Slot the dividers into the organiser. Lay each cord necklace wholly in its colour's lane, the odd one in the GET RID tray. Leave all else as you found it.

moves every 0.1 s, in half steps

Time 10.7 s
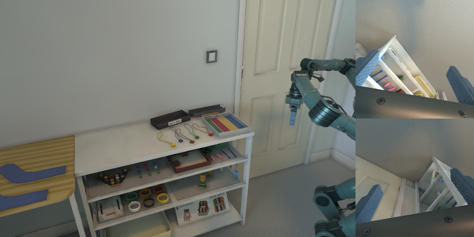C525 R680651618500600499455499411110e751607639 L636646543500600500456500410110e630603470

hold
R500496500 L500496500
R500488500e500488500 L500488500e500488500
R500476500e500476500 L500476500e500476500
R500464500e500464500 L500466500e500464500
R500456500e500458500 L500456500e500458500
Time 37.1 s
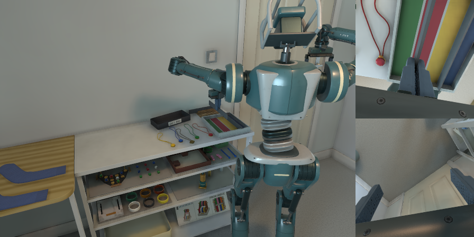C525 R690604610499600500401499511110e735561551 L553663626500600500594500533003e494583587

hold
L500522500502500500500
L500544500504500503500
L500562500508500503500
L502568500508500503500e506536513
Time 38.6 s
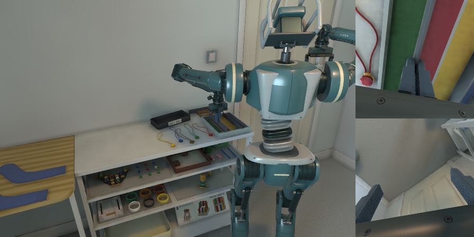C525 R690604610499600500401499511110e735561551 L553686625499600500594501533003e498593592

L500506500498500500500
hold
hold
L500516500
L500526500
L500532500
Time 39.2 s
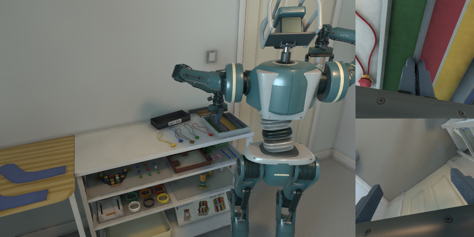C525 R690604609499600500401499511110e735561551 L553688625499600500594501533003e499594593

L500532500
hold
L498516500
hold
hold
L500510500498500500511
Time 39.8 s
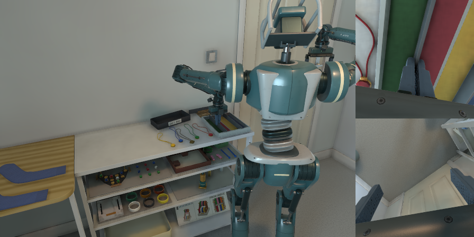C525 R690604609499600500401499511110e735561551 L553690625499600500594501533004e499595593

L500504500
L500498500
hold
L500496500
hold
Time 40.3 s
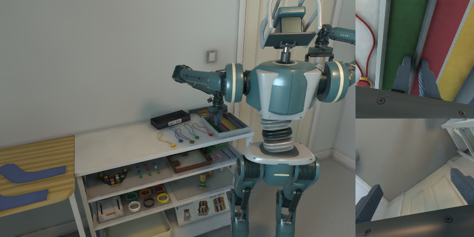C525 R690604610499600500401499511110e735561551 L553690625499600499594501533014e499595593

hold
hold
L500476500
L500450502
L497424510e486464484
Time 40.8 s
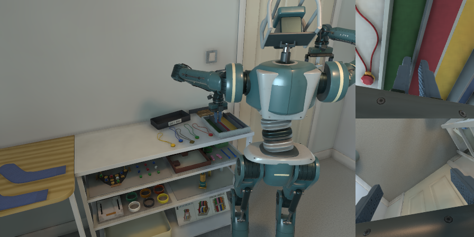C525 R690604610499600500401499511110e735561551 L553683626499600499594501533014e498593592

L493416519500504500500
L491428535502522502500
L487454549503542506518
L483476562503554508500
L480486572505558509500
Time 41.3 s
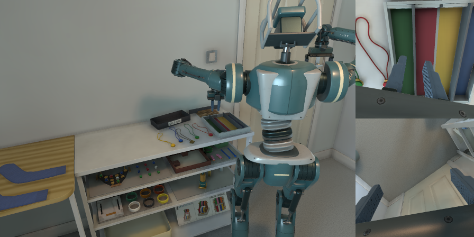C525 R690604610499600500401499511110e735561551 L550669637496600502600504503032e498587592

L481492576505560509500
L481494578505560509500e525494524
L481494580505560509500e529496526
L480494582505558509500e525498522
L481496580505558509500e529502524
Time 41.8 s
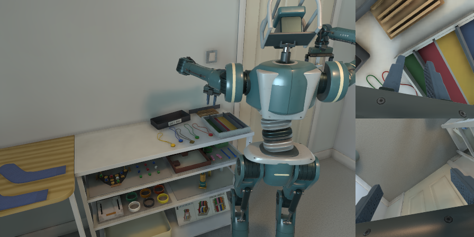C525 R690604610499600500401499511110e735561551 L545668658491599509587512453032e505586598

L481496580507560509500
L481496580507560509500
L481494580505558509500
L483494578505556509500
L484494572505554507500
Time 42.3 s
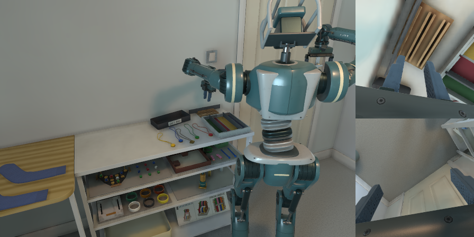C525 R690604610499600500401499511110e735561551 L540666679491598517552520417032e513589604

L488494557505544505500
L491496539503530505500
L497498522502516502500
L499500508
hold
hold
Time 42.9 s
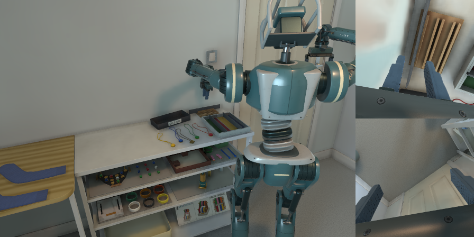C525 R690604610499600500401499511110e735561551 L539666686493598520534521409032e517591607

L500522500498500500505
L500546500496500499500
L500568500494500499500
L498572500494500499500
L500562500
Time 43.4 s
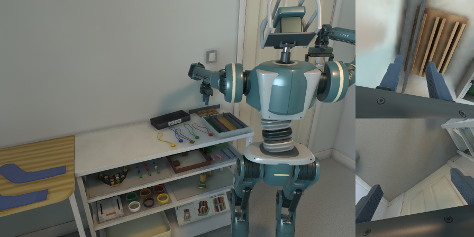C525 R690604610499600500401499511110e735561551 L539678686493598517534518408037e522598609

L500544502498500500500
L497534504
L497530504
L499528506
L499526504
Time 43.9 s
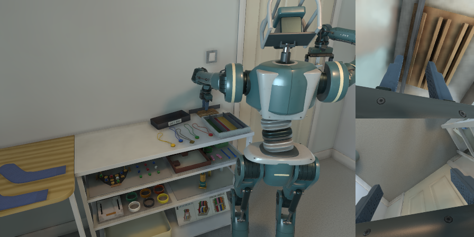C525 R690604610499600500401499511110e735561551 L538688686493599516534517408037e526605610

L500516502
hold
hold
L498502502500500500463
hold
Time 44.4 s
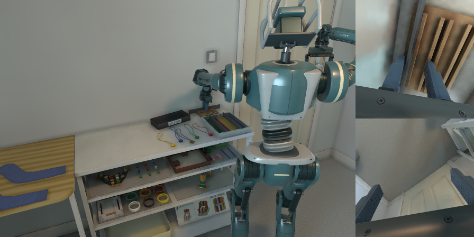C525 R690605610499600500401499511110e735561551 L538690687494599515535517408029e527606610

L500502500
hold
hold
L500500500
hold
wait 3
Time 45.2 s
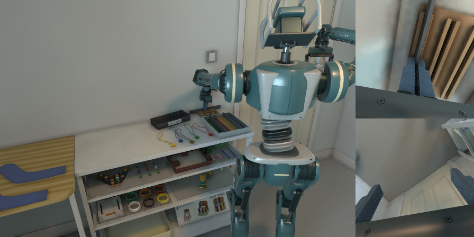C525 R690604610499600500401499511110e735561551 L538690687494599515534517408003e527606610

L500484498
L503466494
L503440490
L506428483500498500500
L512424469498488498500e460438484
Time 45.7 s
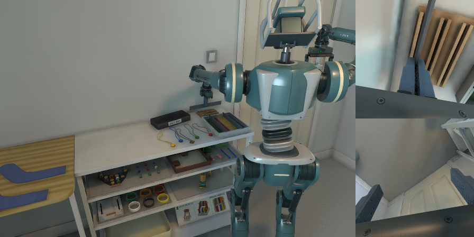C525 R690604610499600500401499511110e735561551 L539681685493599516535517408003e521599609

L521432452497476495500
L526450441497460495500
L529470435497446495500
L532486430495438493500
L535492426495436491500
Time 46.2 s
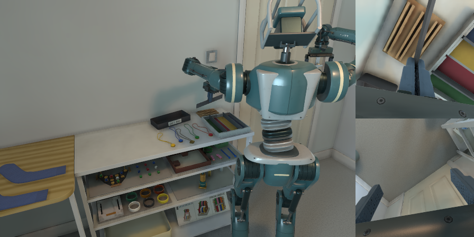C525 R690604610499600500401499511110e735561551 L545668672492599512563514423003e512588604

L537494424495436493500
L537494424495438493500
L537492424495438493500
L537494424495436491500
L539492425495436493500e488486488
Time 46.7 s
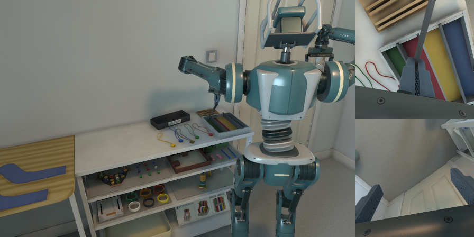C525 R690605610499600499401499511110e735561551 L554666652494600505595508469003e507585600

L537492424495436493500e491486491
L537494426497438494500
L534494432497442494500
L528496445497454495500
L519496462497468495500
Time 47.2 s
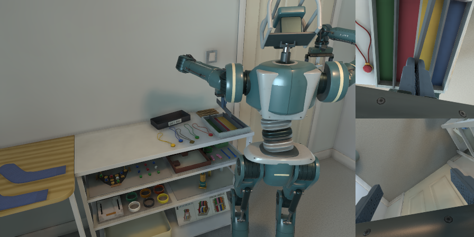C525 R690604610499600500401499511110e735561551 L564664633498600500597502525003e504583597

L511498479498482498500
hold
hold
hold
L500520500502500500500
